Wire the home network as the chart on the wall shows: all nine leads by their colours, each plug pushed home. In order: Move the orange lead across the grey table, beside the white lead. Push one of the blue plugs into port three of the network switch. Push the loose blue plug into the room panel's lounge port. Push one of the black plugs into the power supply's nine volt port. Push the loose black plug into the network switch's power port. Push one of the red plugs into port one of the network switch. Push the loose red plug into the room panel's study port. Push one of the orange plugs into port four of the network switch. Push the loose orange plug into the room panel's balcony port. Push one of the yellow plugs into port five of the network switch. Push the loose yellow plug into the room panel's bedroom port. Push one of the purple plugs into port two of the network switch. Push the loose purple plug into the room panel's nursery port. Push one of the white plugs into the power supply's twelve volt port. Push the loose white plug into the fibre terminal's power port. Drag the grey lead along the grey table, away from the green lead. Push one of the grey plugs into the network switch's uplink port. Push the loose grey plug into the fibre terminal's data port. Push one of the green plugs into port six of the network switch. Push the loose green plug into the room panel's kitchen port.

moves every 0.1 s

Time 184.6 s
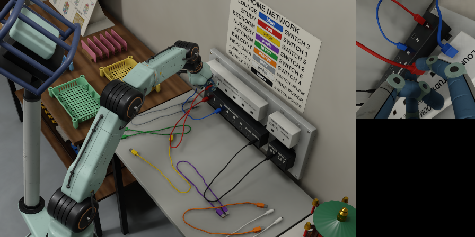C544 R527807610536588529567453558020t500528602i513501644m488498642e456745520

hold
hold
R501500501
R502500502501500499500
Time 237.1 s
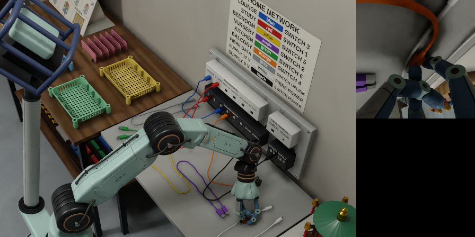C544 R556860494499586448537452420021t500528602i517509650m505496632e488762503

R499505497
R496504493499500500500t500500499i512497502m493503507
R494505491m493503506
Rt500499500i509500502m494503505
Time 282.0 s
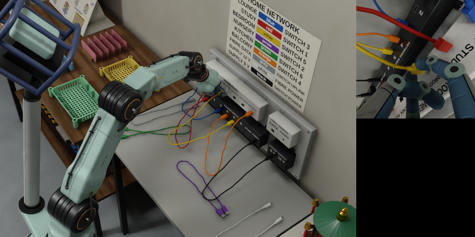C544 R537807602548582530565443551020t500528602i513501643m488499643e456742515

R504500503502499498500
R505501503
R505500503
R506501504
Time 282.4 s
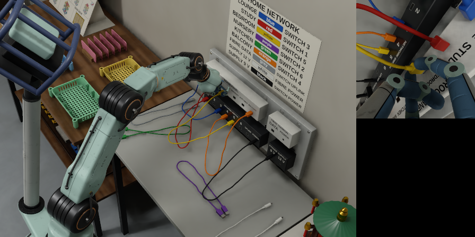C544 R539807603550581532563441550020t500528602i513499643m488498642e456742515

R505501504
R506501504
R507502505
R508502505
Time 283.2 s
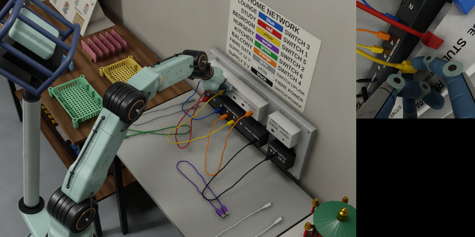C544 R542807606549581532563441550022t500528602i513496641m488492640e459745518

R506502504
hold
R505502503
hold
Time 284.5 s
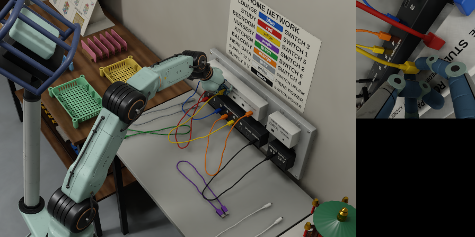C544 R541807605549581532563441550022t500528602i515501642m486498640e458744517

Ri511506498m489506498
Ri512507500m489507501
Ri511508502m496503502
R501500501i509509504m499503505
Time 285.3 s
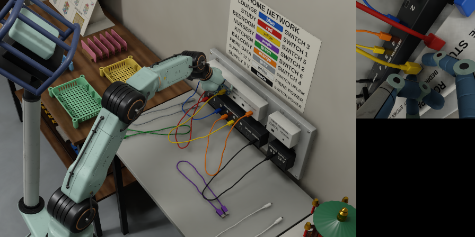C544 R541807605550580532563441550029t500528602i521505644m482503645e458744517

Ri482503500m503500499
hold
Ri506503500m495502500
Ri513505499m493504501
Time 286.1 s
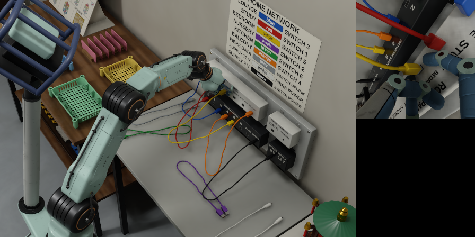C544 R541807605550581532564441550036t500528602i526506642m478503645e458744518

hold
hold
hold
Ri486498501m505501498
Ri485501502m508501497
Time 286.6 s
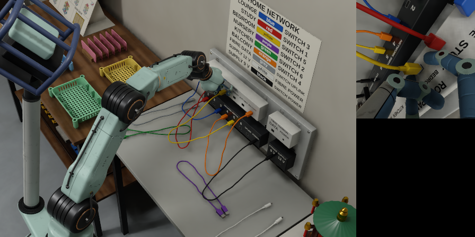C544 R541807605550581532564441550036t500528602i526506644m478503646e458744517

Ri484504502m510501495
Ri484505500m509503497
R500501500i490508499m505504499
R495502496502500500500i496510498m500505502
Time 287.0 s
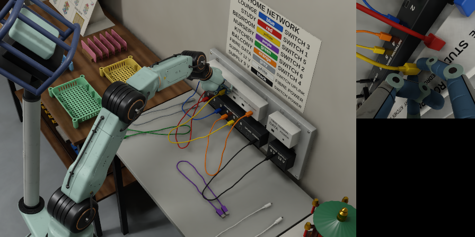C544 R541807605550581532563441550022t500528602i512504646m485504643e458744517

R489503492503501500500
R486502490504501500500i509497497m496497501
R486501491503501500500i514489496m493492501
R491501494i517488496m491489500
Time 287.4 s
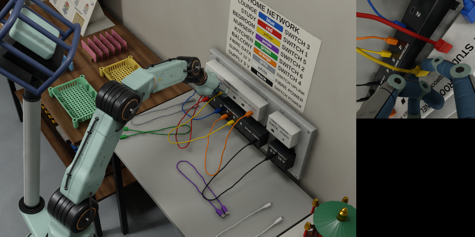C544 R537808602550579535564438546027t500528602i515509644m482506645e454739512

R497501498501500500500i505497500m499499501
Ri495505504m504506501
Ri491508504m506509501
Ri493506503m504507501
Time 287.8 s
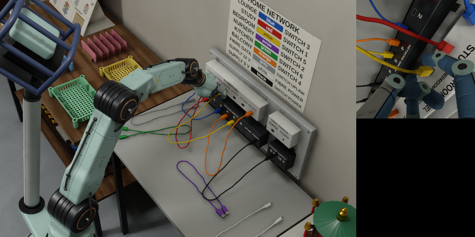C544 R535808601551578536564438545031t500528602i521506645m481506646e453738511

Ri496503501m502504500
R499500498
R498499496m501501500
R498499497
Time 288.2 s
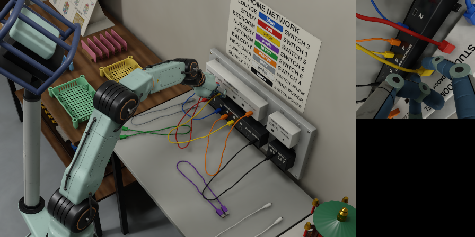C544 R535808600550578536564438545029t500529602i517509646m483509647e453738511

hold
R500500500
hold
Ri496499500m503498500
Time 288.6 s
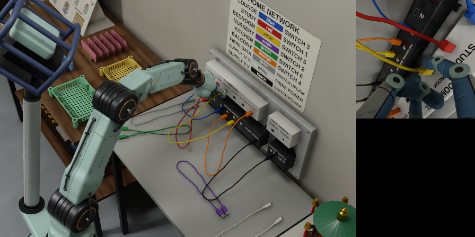C544 R534808600550578536564438545029t500528602i517509646m483510647e453738510

Ri487493497m513493497
Rm513493497
Ri490494498
Ri492496498m508495497
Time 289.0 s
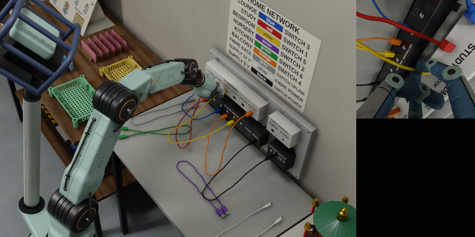C544 R535808600550578536564438545017t500529602i509504646m491504646e453738510

Ri487494496m512494495
Ri483493493m517492492
Ri480492489m520492489
Ri477492485m523492485
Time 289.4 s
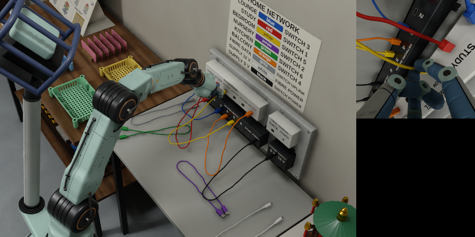C544 R535808600551578536564438545014t500528602i508502647m491502647e453738510

Ri478495486m525494485
Ri478498486m526497484
hold
hold
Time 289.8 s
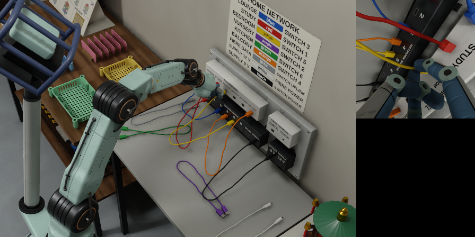C544 R535808600551578536564438545014t500528602i508501647m492502647e453738510

hold
hold
hold
R501500501
R503500502
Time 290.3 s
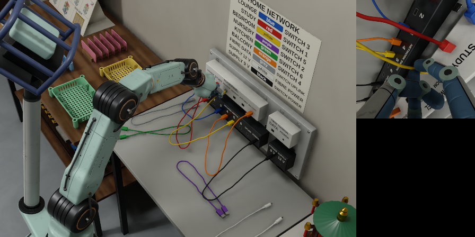C544 R535808600550578536564438545014t500528602i508501646m493501646e453738511

R504499503
R505499504
R505500505i495503498m504502498
R506500505500500500500i491506497m507506497
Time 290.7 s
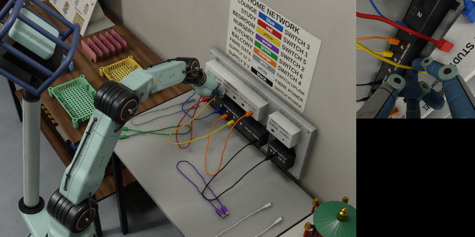C544 R536808601550579536564438546015t500528602i509497645m492497645e454739512

R507500505i487511495m510510495
R507500505i485513495m514514495
R508499506i484512495m516512495
R509500506i483512496m518511496
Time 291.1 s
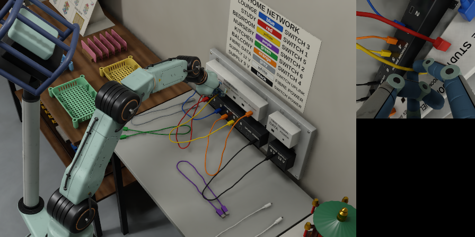C544 R537807602550579536564439546014t500528602i508500644m491500643e455740513

R509501506i481511495m520510495
R508502505i494504500m508504500
R502502502500500500500i491507500m511507500
R502503501i487511499m515511499
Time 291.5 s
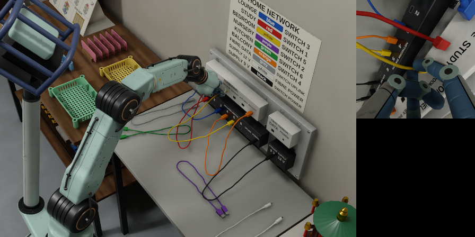C544 R537807602550579535565439546014t500528602i508499645m492499645e455740513

R503503502i483512497m518512497
Ri481511494m519511494
Ri478509491m521509491
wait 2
Ri500502499m500501499
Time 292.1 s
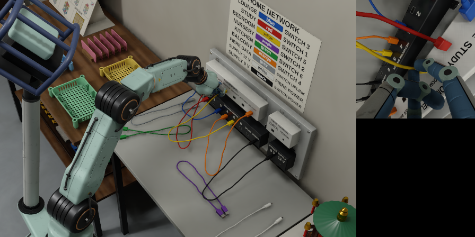C544 R536807601550579535565439546014t500528602i508501647m492501646e454740513

R505503504501500499500i511506499m489506499
hold
Ri509508499m491509499
Ri511511501m490514501
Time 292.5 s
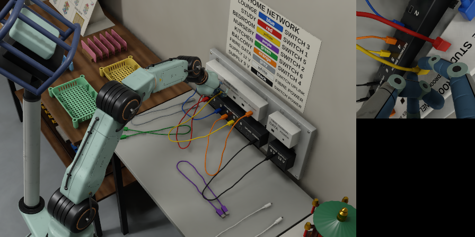C544 R537808602550579536564438546026t500528602i517505645m484504644e455740513

Ri505505501m491511502
Ri502503502m497504502
Ri498500502m501499502
Ri497500501m504497501
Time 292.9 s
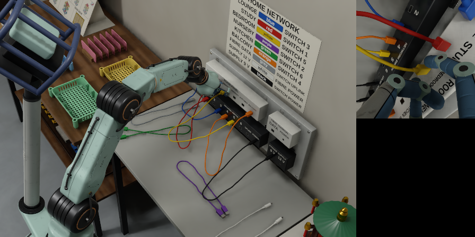C544 R538808602550579536564438545035t500528602i521510646m478513646e455740513

hold
hold
R496491495
R491482488
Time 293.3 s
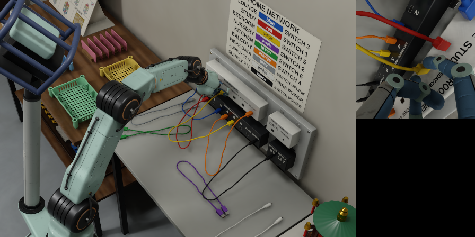C544 R537808602550579536564438546032t500528602i519510646m481511647e454739512

R488478475500504500500
R487480463499509501500
R489485453498517503500
R493492447498525504500
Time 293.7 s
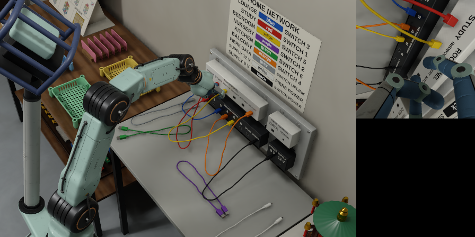C544 R532798586553580528571440537032t500528602i519510646m481511647e447732502

R497495449498529504500
R499495453498530504500
R501497456499530504500
R504499458499530504500
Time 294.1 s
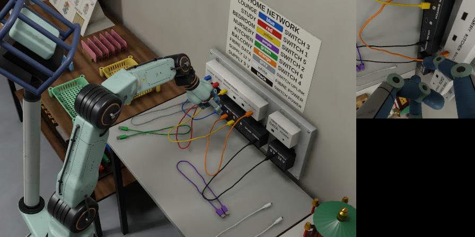C544 R531797567556583506582444508032t500528602i519510646m481511647e443729496

R505503458499530504500
R505509459500529504500
R506517459501530504500
R507524460501530504500
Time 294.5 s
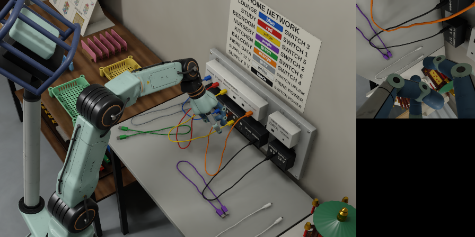C544 R532800545546587481580450466031t500528602i519510646m481511647e445729496

R508534461501528504500
R508542461502527503500
R508548463502525503500
R507550466502523502500
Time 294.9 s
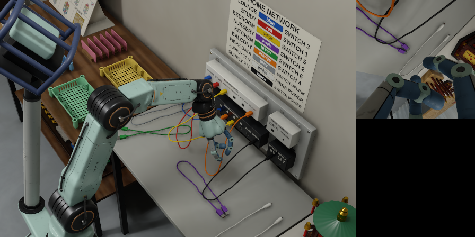C544 R535818529531590468562456435032t500529602i519510646m482511647e452733499

R507552467502521502500
R506550469502518502500
R505545473502514501500
R504540478501509500500
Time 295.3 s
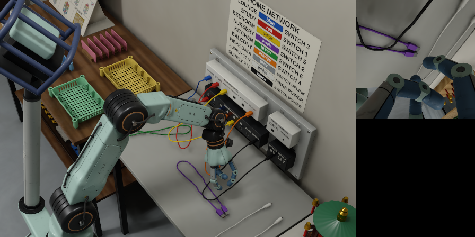C544 R538840515518591464542459419032t500528602i519510646m482511647e462738501

R503531487500504500500
R501522494500501500500
R500512498
hold
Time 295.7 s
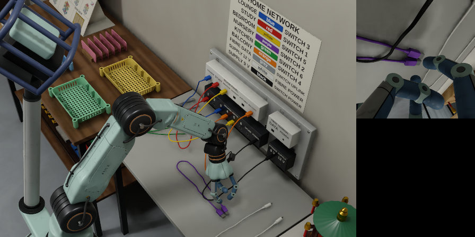C544 R538850511517591463539459417032t500529602i519510646m481511647e467742502

hold
R500499501
hold
hold
R499507503
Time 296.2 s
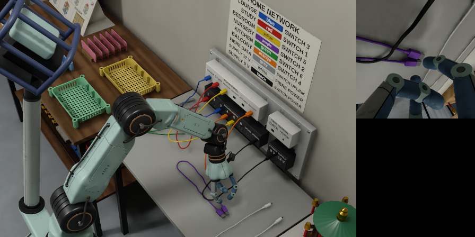C544 R538850511517591463539459417032t500528602i519510646m481511647e466742502

R498514507
R498520508
R498523508
R499520505
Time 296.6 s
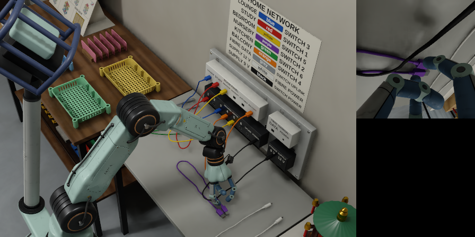C544 R538858514517591463539459418031t500528602i519510646m482511647e470745505

R499514501
R498507499
R497502497
R496500496
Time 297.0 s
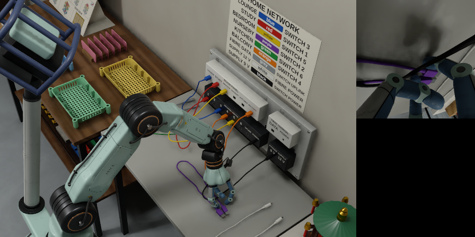C544 R537862514517591463539459417032t500529602i519510646m482511647e471746506

R496500496
R499500497
R503499497
R505499497
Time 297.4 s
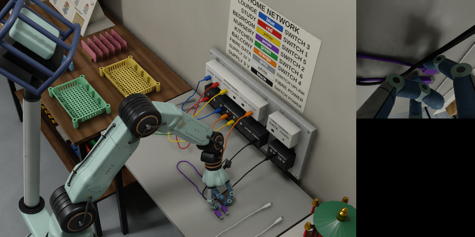C544 R536862513517591463539459417031t500528602i519510646m482510647e471746505

R504500497
R503500497
R503500497
hold
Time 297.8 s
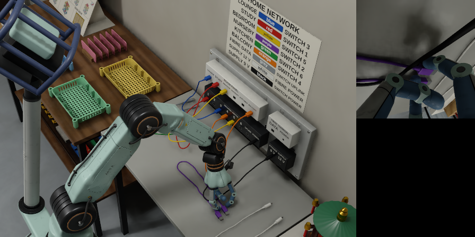C544 R538862511517591463539459417031t500528602i519510646m482510647e471746505

hold
hold
Ri492496500m508495500
Ri481489491m519489491
Ri480489490m520489490
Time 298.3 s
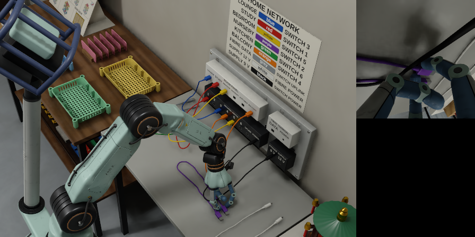C544 R538862511517591463539459417027t500528602i516509647m484509647e471746505

Ri479488486m522489486
Ri477493485m523493485
Rm524496485
Ri477497486m523498486
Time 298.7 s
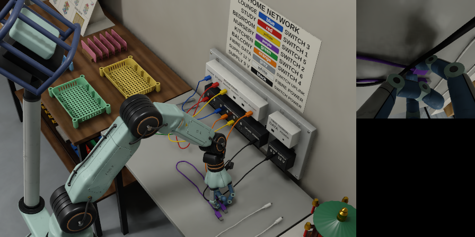C544 R538862511517591463539459417020t500528602i513500643m488500643e471746505

Ri477498487
hold
hold
hold
hold
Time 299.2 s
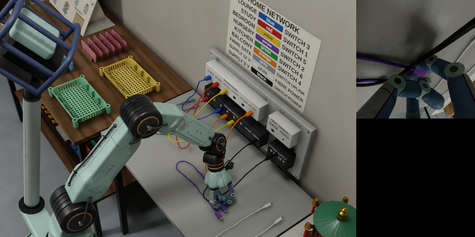C544 R538862511517591463539459417020t500528602i513500643m488500643e471746505

R490496495
R479490489501499500500
R470483487501497500500
R463479487500496500500
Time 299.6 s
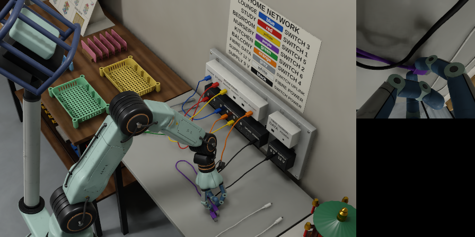C544 R528857507519592465542460418020t500528602i513500643m488500643e465740501

R458475490500493500500
R457472495500489500500
R457469502499485500500
R460468509499482501500
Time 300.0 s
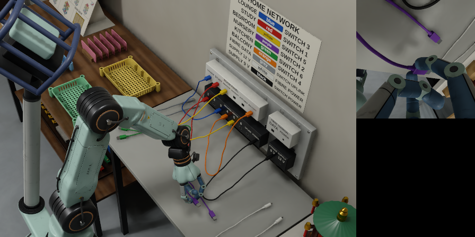C544 R510844506526591468556459428020t500528602i513500643m488500643e445728492

R463469517500479501500
R465469523500477501500
R466470529499477501500
R469473534499476500500
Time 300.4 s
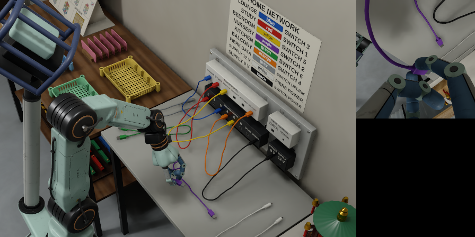C544 R496833515534591477574459447020t500528602i513500643m488500643e429723479

R471475537500476500500
R472477539500476501500
R473480541500477501500
R474482544500478500500
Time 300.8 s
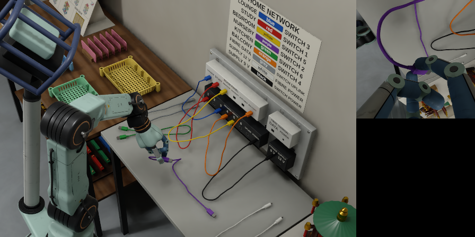C544 R483822534541591491589458481020t500528602i513500643m488500643e426723471

R476484546500479500500
R478487547500479500500
R480489549501479500500
R482490550501480500500
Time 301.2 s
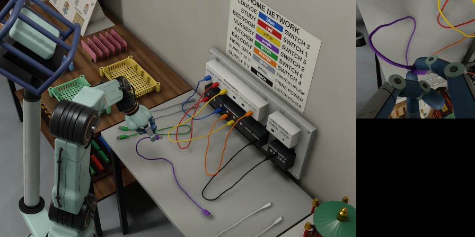C544 R474816555543590504590457509020t500528602i513500643m488500643e431723475

R485492551500481500500
R489495551500482499500
R495499553501482499500
R502501553502483500500
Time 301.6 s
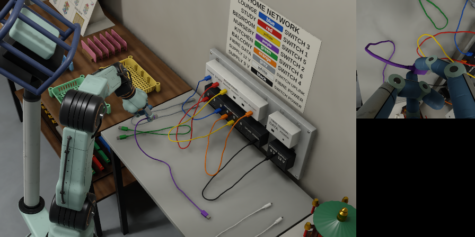C544 R470815577541590515584456532020t500528602i513500643m488500643e434725487

R511505550501486500500
R518508547501488499500
R525512544502490499500
R531515541502492499500
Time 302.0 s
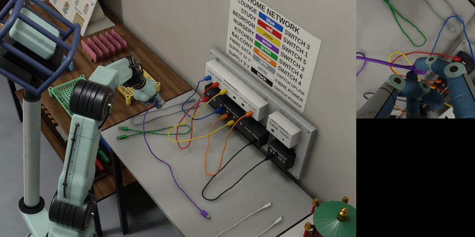C544 R479818598538590523577455545020t500528602i513500643m488500643e438729503

R537518536501494498500
R540520530501495498500
R542520524501497499500
R545521520501498499500
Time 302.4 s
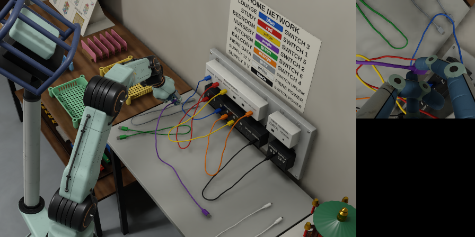C544 R496827610538589526574454550020t500528602i513500643m488500643e445738517

R547522513
R549521508
R548518503
R543515500
